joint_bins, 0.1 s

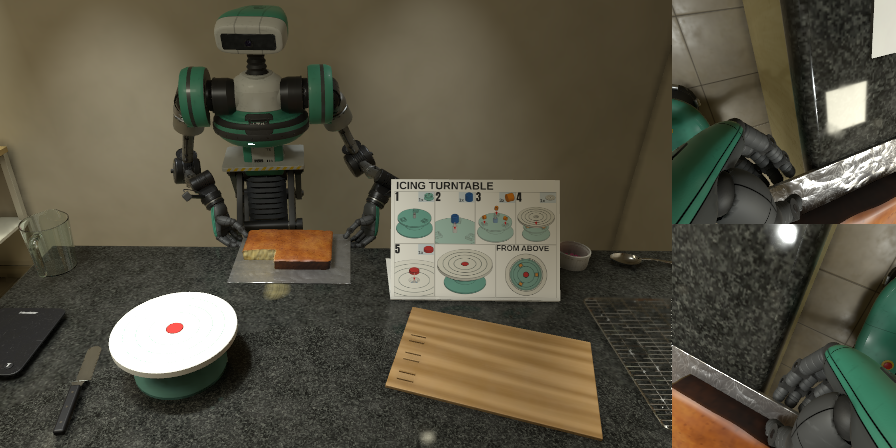R joints -14 14 -14 130 27 -73 133, 384 -49 7, 48 85 -24, 10 -32 -94, 18, tips 15 32 123, 21 64 125, 4 66 125, -12 66 122, -28 68 109. L joints -14 23 20 116 61 -80 106, 410 265 5, 46 -86 -23, -10 -31 95, 17, tips 16 -33 123, 21 -64 125, 4 -65 125, -12 -66 122, -28 -68 109. Torso joints 323. Base. Camera 1747 133 787, -88 6 -48, 7 100 0

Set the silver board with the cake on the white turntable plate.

128 128 128 128 128 128 128 58 128 128 128 128 128 128 128 128 128 128 128 128 128 128 128 128 128 128 128 128 128 128 58 128 128 128 128 128 128 128 128 128 128 128 128 128 128 128 128 128 128 128
